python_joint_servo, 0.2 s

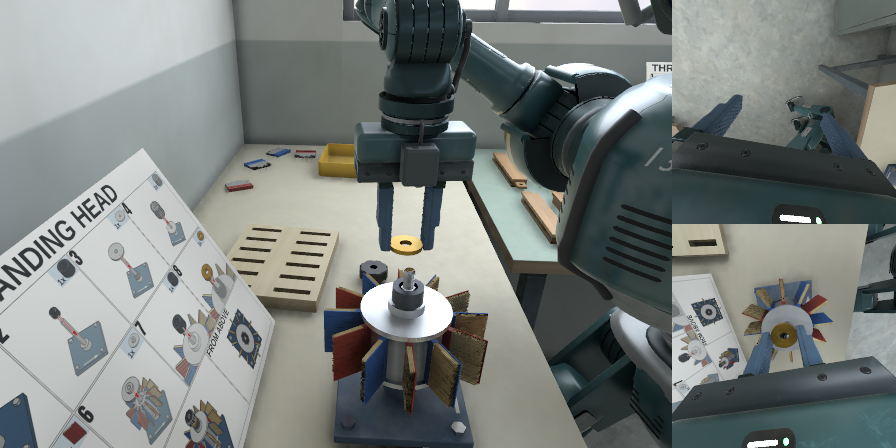R joints 123 18 -96 106 -58 87 0, 342 -11 204, -1 -1 -100, -100 8 1, 34. L joints 140 25 66 116 50 70 94, -4 561 175, -1 0 -100, 84 -54 -1, 110. Torso joints 283. Base. Camera 472 428 449, -11 -88 -45, -99 12 0
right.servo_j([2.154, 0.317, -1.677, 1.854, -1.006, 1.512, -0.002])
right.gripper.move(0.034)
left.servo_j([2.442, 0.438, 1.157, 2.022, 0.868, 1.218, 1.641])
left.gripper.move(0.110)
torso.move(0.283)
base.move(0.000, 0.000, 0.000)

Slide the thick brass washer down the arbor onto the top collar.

right.servo_j([2.147, 0.262, -1.676, 1.819, -1.014, 1.501, 0.015])
right.gripper.move(0.021)
left.servo_j([2.442, 0.438, 1.156, 2.023, 0.868, 1.218, 1.640])
